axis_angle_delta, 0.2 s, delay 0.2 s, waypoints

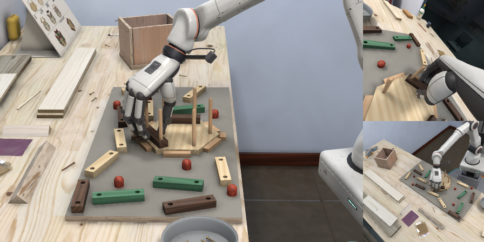R 624 -179 55, 0 1 -100, 93 36 1, 28, tips 22 43 176, 29 92 178, 6 91 178, -18 90 173, -39 90 155. Base. Camera 829 1246 736, -18 -89 -42, -98 20 -1

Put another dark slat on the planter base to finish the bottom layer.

position: 0.0 0.0 6.0; rotation: -0.59 -0.59 -0.56 0.6; gripper: 3.9; thumb: -0.1 -0.6 0.0; index: 0.0 0.5 0.0; middle: 0.0 0.6 0.0; ring: 0.0 0.9 0.0; little: 0.0 1.1 0.0
base: 0.0 0.0 0.0
